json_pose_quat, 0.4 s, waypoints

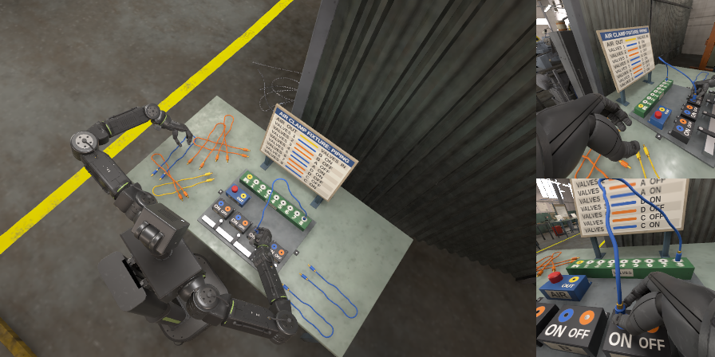R 441 -55 75, -9 70 -70, 100 7 -6, 3, tips 15 27 104, 13 48 105, 5 37 53, -9 36 47, -18 35 43. L 372 422 282, -15 -55 -82, -97 26 0, 24, tips 13 -21 104, 18 -58 105, 3 -58 105, -10 -58 102, -23 -60 92. Base. Camera 85 -353 1652, 32 28 -90, 79 -61 10
{"right": {"position": [0.441, -0.055, 0.075], "rotation": [0.299, -0.636, -0.669, -0.243], "gripper": 0.003, "thumb": [0.015, 0.027, 0.104], "index": [0.013, 0.048, 0.105], "middle": [0.005, 0.037, 0.053], "ring": [-0.009, 0.036, 0.047], "little": [-0.018, 0.035, 0.043]}, "left": {"position": [0.372, 0.422, 0.282], "rotation": [0.237, 0.581, -0.757, 0.182], "gripper": 0.024, "thumb": [0.013, -0.021, 0.104], "index": [0.018, -0.058, 0.105], "middle": [0.003, -0.058, 0.105], "ring": [-0.010, -0.058, 0.102], "little": [-0.023, -0.060, 0.092]}, "base": [0.000, 0.000, 0.000]}

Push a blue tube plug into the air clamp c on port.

{"right": {"position": [0.442, -0.054, 0.080], "rotation": [0.298, -0.636, -0.669, -0.243], "gripper": 0.000, "thumb": [0.014, 0.054, 0.092], "index": [0.019, 0.021, 0.091], "middle": [0.005, 0.037, 0.054], "ring": [-0.009, 0.036, 0.046]}, "left": {"thumb": [0.013, -0.021, 0.105], "ring": [-0.010, -0.059, 0.102], "little": [-0.023, -0.061, 0.091]}}
